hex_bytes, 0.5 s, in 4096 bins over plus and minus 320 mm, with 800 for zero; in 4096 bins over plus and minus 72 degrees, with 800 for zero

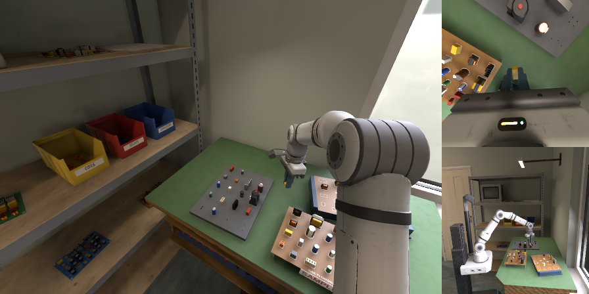R 267 536 567, 0 100 0, -11 0 99, 11. Base. Camera 659, 0 54 84, 100 0 0

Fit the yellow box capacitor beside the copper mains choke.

4BF7FF854803803A18FFF800800800
